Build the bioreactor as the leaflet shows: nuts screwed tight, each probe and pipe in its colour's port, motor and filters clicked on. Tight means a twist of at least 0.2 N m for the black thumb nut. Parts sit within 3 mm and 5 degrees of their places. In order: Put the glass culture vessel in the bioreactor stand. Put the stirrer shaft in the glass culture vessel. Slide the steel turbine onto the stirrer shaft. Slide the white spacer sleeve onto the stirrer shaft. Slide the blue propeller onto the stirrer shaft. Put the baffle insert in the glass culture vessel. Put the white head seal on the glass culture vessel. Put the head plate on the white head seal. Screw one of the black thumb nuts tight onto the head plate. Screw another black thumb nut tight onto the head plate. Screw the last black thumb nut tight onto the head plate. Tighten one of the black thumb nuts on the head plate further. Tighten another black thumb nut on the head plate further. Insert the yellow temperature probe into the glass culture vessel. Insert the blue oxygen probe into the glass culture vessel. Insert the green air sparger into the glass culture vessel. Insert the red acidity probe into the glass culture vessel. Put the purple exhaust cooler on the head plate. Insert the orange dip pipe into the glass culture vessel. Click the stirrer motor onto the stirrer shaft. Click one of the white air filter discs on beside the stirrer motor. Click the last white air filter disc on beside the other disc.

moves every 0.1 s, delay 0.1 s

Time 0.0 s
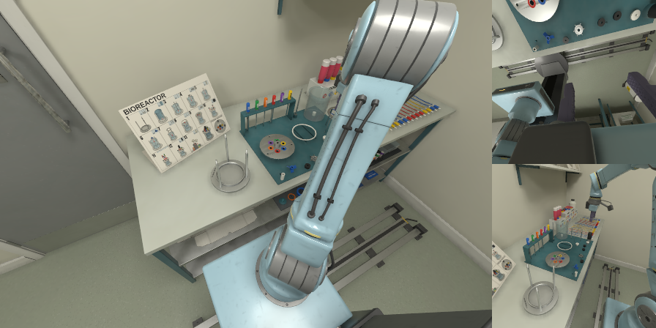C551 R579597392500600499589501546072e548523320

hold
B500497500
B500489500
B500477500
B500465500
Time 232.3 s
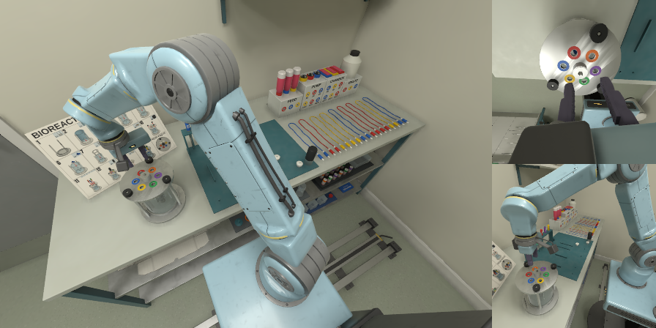C551 R414615344500600501566500575036e484531316

R500503487500456500500
R499505486500457500500
R499507486500456500500
R500509486500456500500
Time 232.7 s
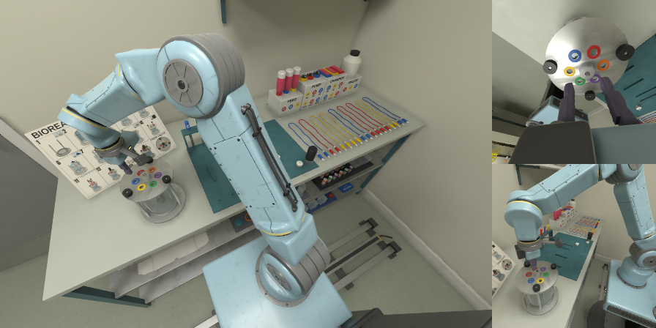C551 R414617338500600500505500600036e486532319

R500509486500456500500
R500510487500456500500
R499510487501456500500
R499510486501457500500
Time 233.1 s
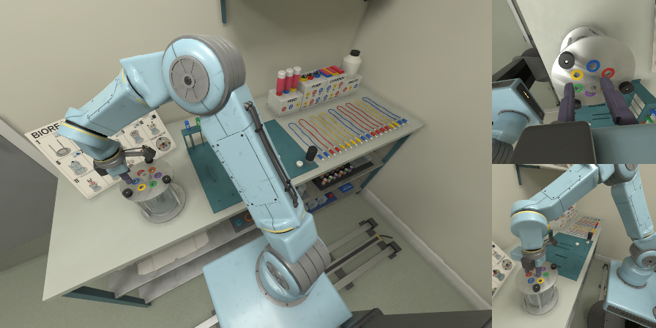C551 R414621332500600500442500582036e487533322

R499510487500460499500
R500508490500467499500
R500505493500477500500
R500502496500488501500
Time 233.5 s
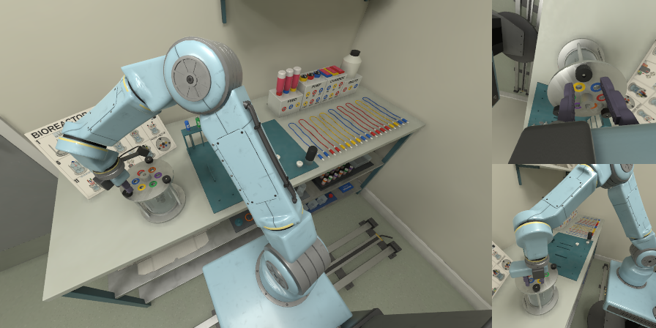C551 R414625327500600500408500539036e486535325

R500501499
hold
hold
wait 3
R500506501
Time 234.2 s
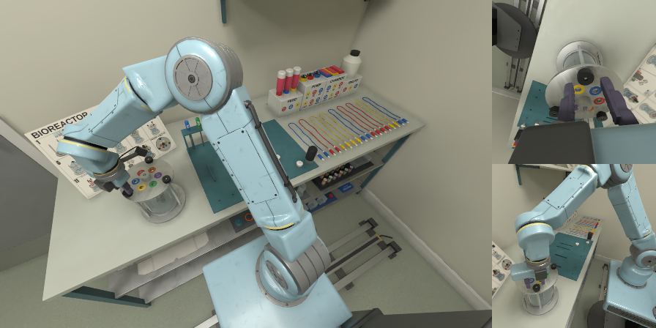C551 R414625326500600500406500533036e486535326

R500511501
R500514500500500499500
R500513500
R497509501
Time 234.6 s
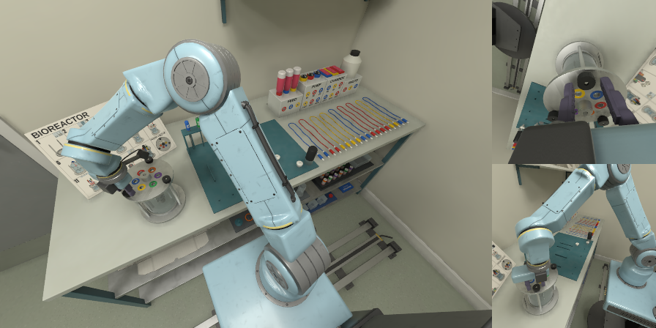C551 R414629326500600500406500533036e484537327

R496505502
R497502502
R499501501
hold
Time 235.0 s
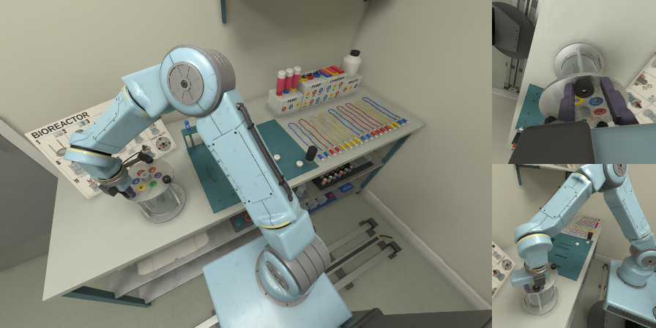C551 R413632327500600500406500533036e483538328

R499500500500500500464
hold
hold
hold
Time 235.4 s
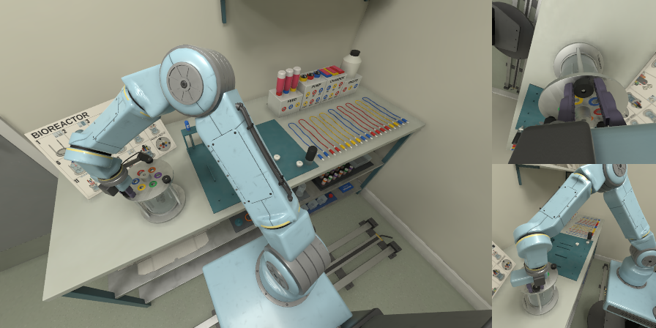C551 R413632327501600500406500533025e482538328

R500500500
hold
hold
hold
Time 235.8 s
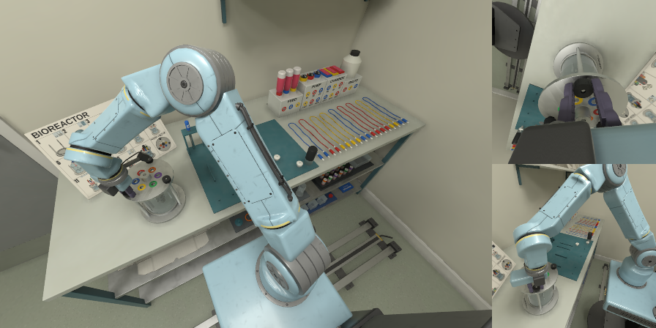C551 R413632327500600500406500533024e483538328

R499500498500513500500
R498500497499527499500
R497500496499540499500
R496500496500550500500e494497488
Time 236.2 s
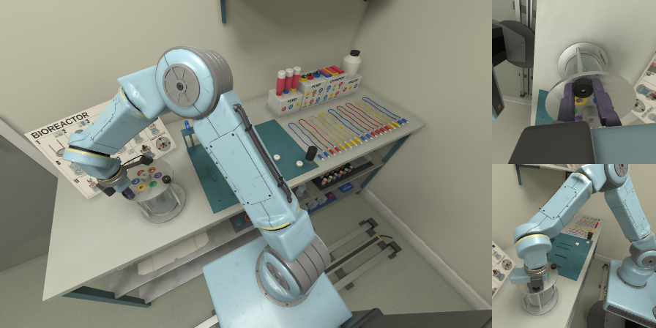C551 R412632326501600500418501557024e482538326

R495500497500554500500
R495500498500555500500
R494500499500555500500
R494500500500556500500
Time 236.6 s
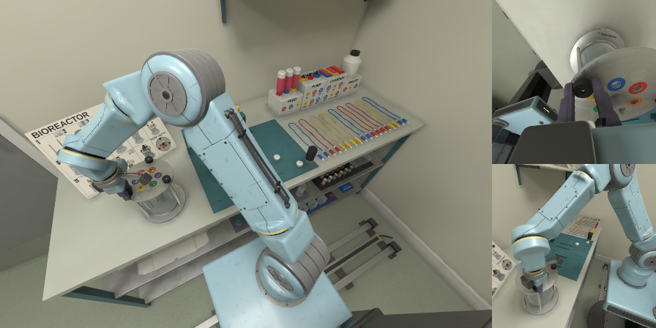C551 R410632325501600499484501599024e479536320

R495500501500552500500
R495500502500547500500
R496499502500539500500
R497499502500534500500
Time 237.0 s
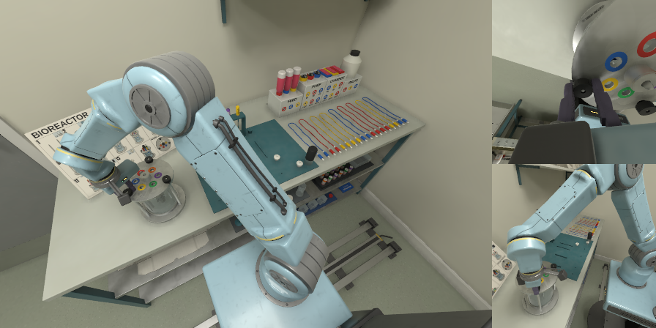C551 R408632326501600499553500585024e475536314

R498499502500532500500
R498499503500531500500
R498499503500531500500
R499500503500531499500
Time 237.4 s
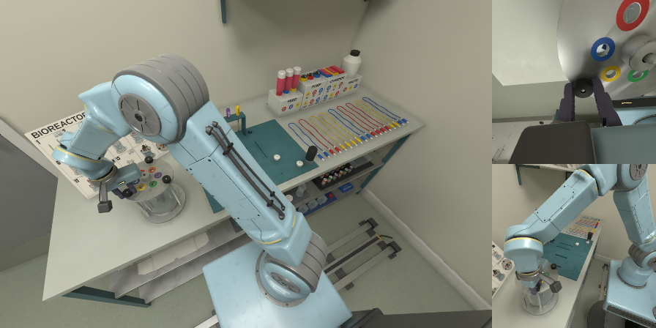C551 R407632327501600499586500551025e474536311

R499500503500530499500
R500500503500531500500
R500500503500531500500
R500500503500532500500
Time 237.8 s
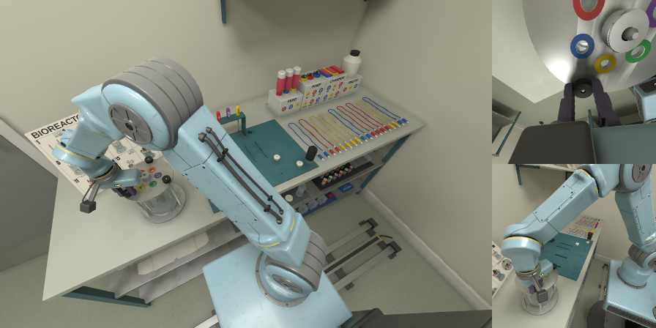C551 R407632328501600499600499509024e472536308

R501500503500532500500
R501500503501531500500
R501500503500532499500
R502500503500532499500
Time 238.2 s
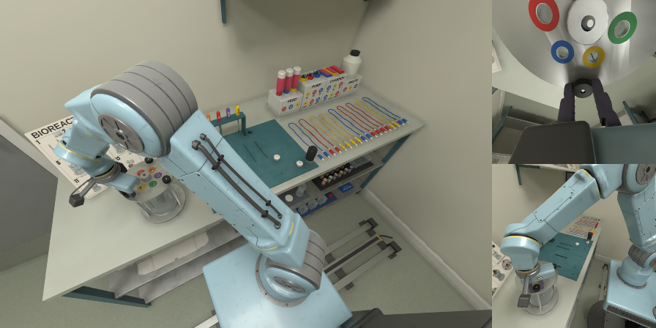C551 R407632329501600500594499465024e470536304

R502500503500531500500
R503500502500530500500
R503500502500530500500
R503500501500528500500
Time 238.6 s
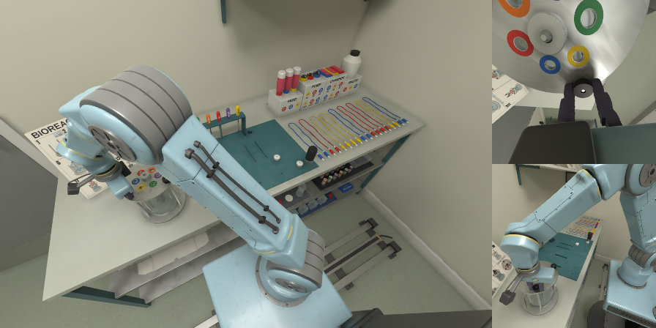C551 R408632330501600499569499427024e469536301

R502500501500519500500
R501500500500509499500
hold
R500500500500502500500
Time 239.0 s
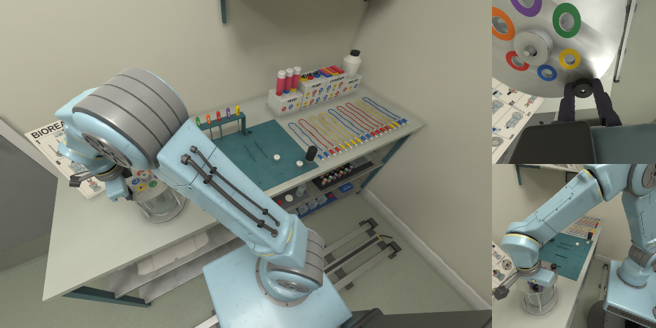C551 R408632331501600500552499415024e468536299

hold
R500500500500502500512
hold
R500500500500501500500
hold
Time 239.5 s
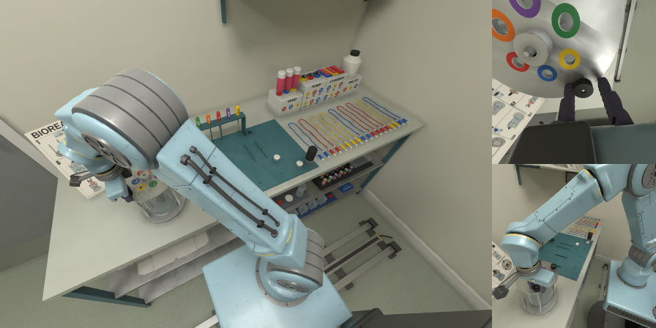C551 R408632331501600500551499414036e468536299

hold
R499500501
R498500503e500501506
R498500504
hold
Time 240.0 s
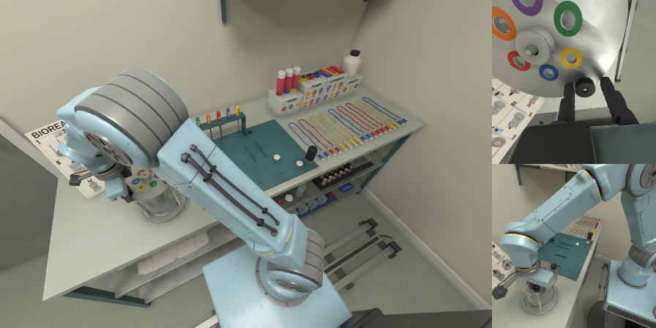C551 R407632332501600499550499414036e468536300

hold
R501487500
R502475500500497500500
R505477500500485500500
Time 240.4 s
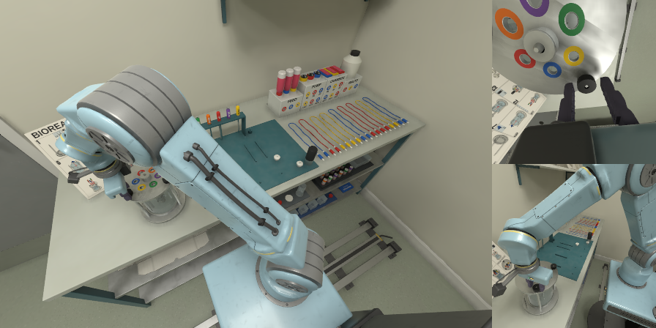C551 R408628332501600500551499414036e469536300

R509486502500471500500
R512493503500462500500
R513497503500459500500
R513499503500457500500
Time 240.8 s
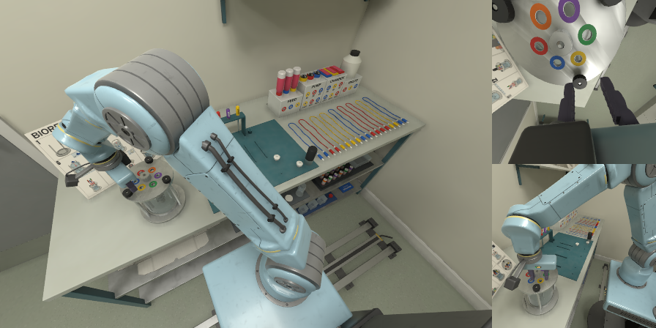C551 R412622333501600500584499445036e475532302

R513499503500458500500
R513498502501457500500
R513498503501457500500
R513498503500457500500
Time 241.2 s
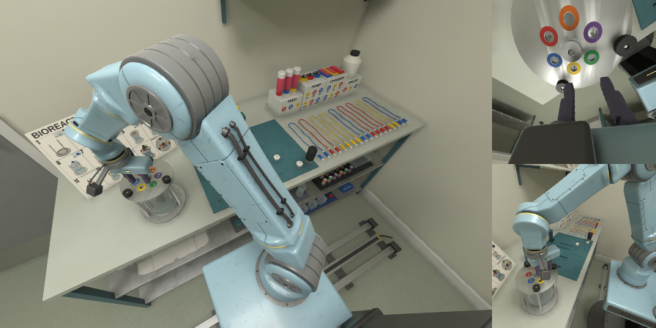C551 R417622334500600501600500506036e481529306

R514498503500457499500
R514499502500457499500
R513499502500457500500
R513499503500458500500
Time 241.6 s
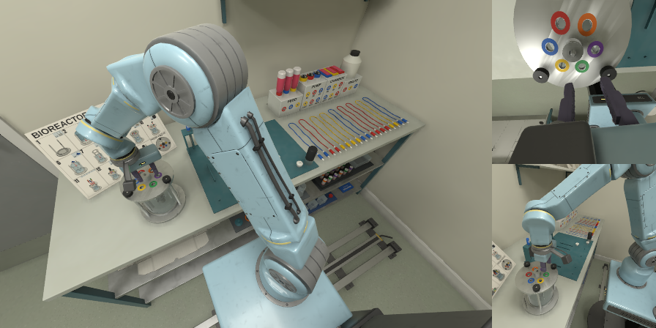C551 R423621335500600500576500565036e487527309

R514499503501457500500
R513500503500457500500
R513501502500458500500
R513503503500457500500
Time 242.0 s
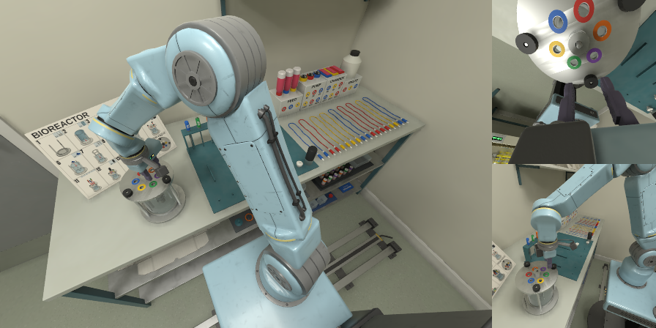C551 R429621337500600500521500598036e493526313

R514504503500457500500
R513505503500457499500
R514505502501457499500
R513506502501458500500
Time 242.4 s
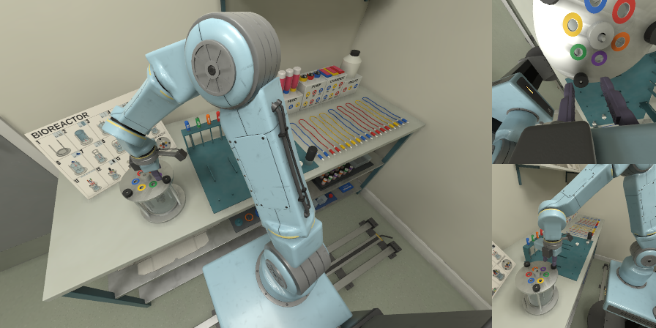C551 R435623338500600500457500591036e498525316

R513505503500461500500
R510504503500468500500
R507503501500478500500
R503502500500488500500
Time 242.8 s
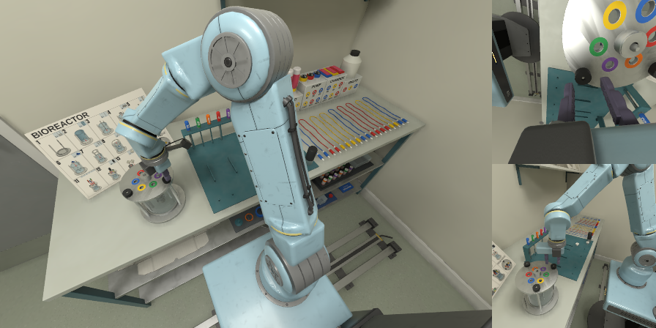C551 R440625339500600500418500557036e502525319

hold
hold
hold
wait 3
R501505500
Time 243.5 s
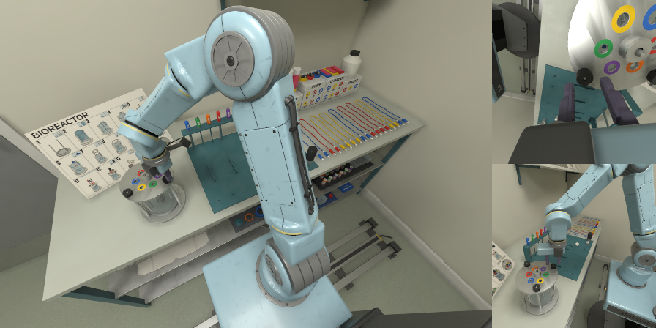C551 R440625339500600500414500551036e503525320

R501511499
R500514500
R499513501
R498509502
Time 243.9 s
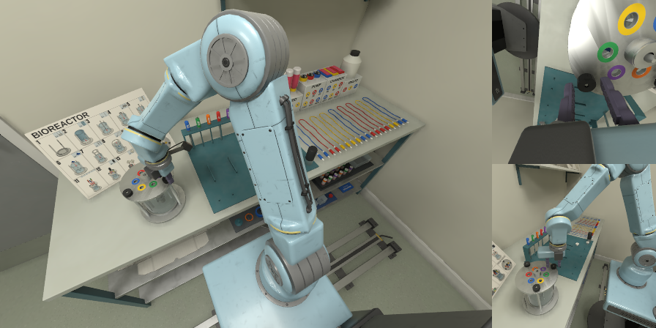C551 R440630339500600500414500552036e502526321

R496504502500500500500
hold
R499501501
hold
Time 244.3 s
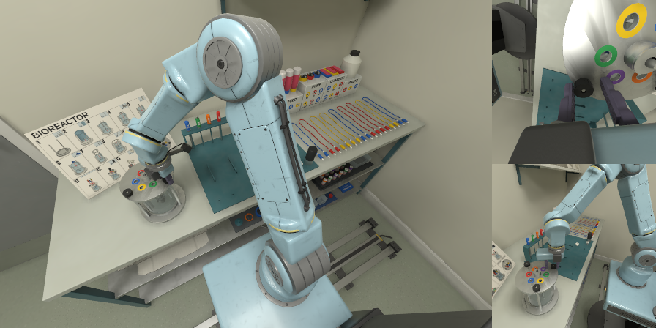C551 R439632339500600500414500552036e500528323

R500500500500500500464
hold
hold
hold
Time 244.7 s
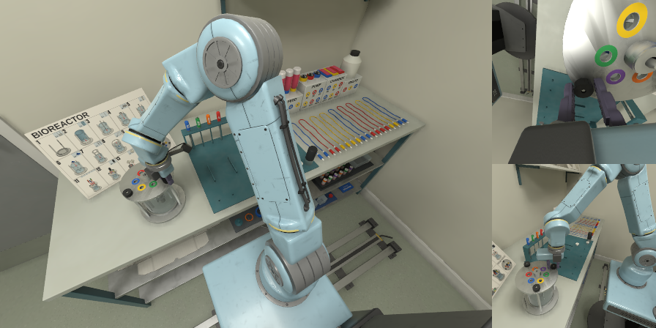C551 R439632339500600500414500552025e500528323

hold
hold
hold
hold
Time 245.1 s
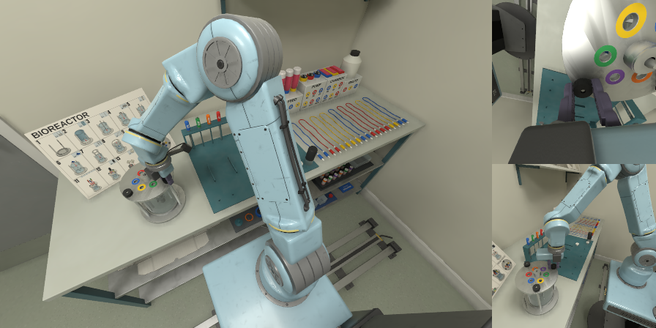C551 R439632340500600500414500552024e500528323

R499500499499513500500
R498500498499527500500
R497500497499541500500
R496500497499551500500
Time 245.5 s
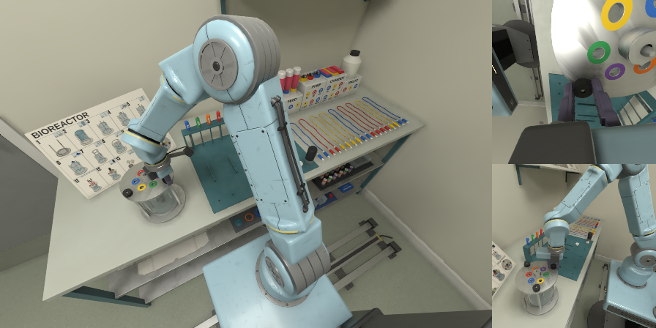C551 R439632339500600499432500573024e499527322

R495500498499556499500
R494500499499556499500
R494500500500557499500
R494500501500556500500
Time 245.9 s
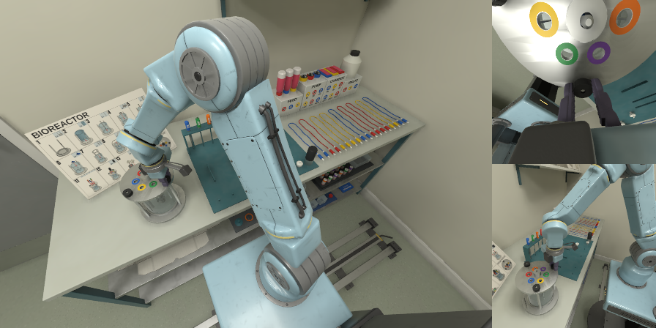C551 R436632338500600500508500600024e494527316

R495499502499551500500
R496499502499543500500
R497499502500536500500
R498499502500533500500
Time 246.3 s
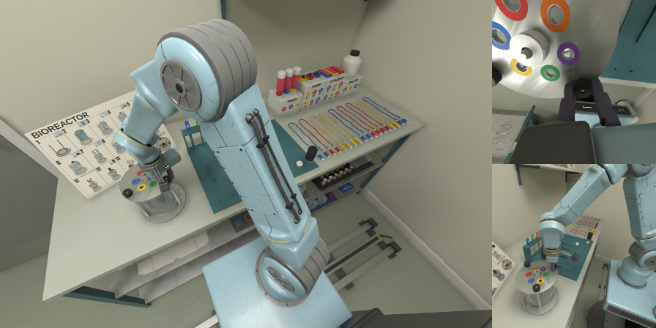C551 R434632339500600500571500570024e490527312

R498499503500531500500
R499499503499530500500
R499499503499531500500
R499499503500530500500
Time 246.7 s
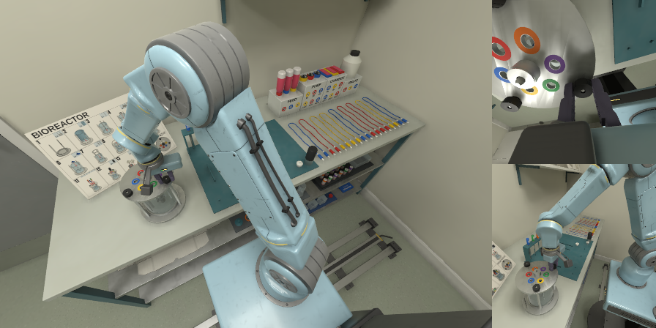C551 R434632340500600499595500530024e488527310

R500500503500530500500
R500500503500530500500
R501500503500531500500
R501500503500531500500
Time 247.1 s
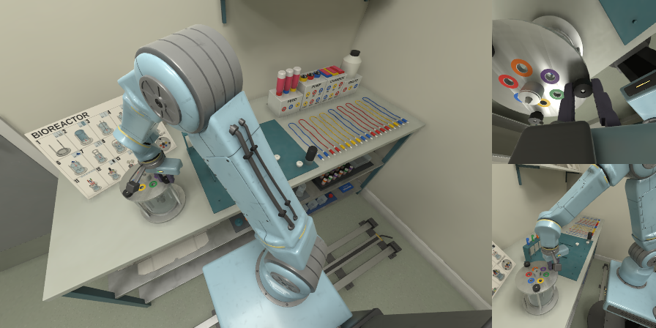C551 R433632342500600499599500487024e485527307

R501500503500532500500
R502500503500531500500
R502500502500531500500
R502500502499531500500e498501497
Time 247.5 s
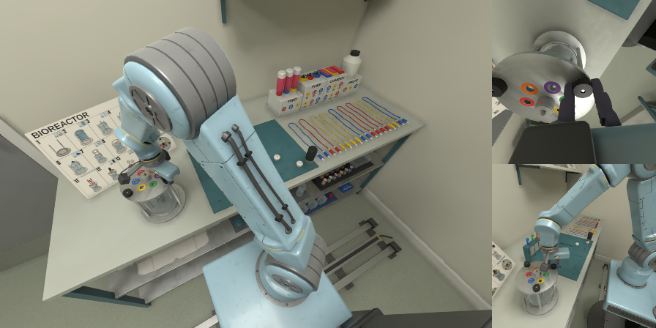C551 R434632343500600500583500445024e484528305

R503500502499531500500
R503500502500530500500
R503500501500530500500
R503500501500528500500
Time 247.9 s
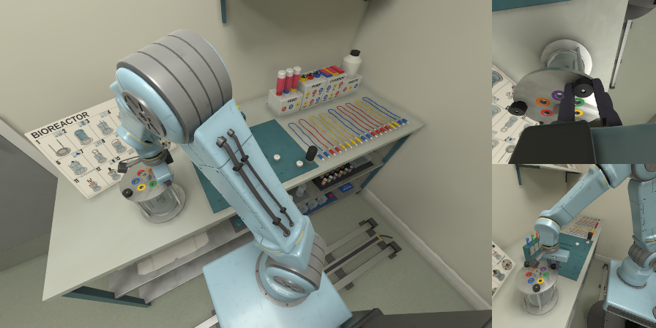C551 R435631344500600499551500414025e483528303

R502500500500517500500
R501500500
hold
hold
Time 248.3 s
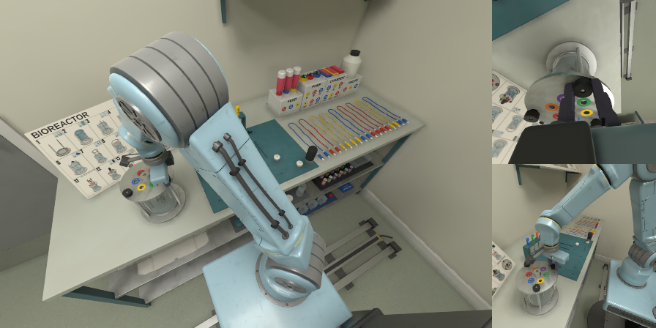C551 R435631344500600500534500406024e482528301

R501500500500511500500
R502500500500520500500
R503500500500524499500
R503500500499523499500
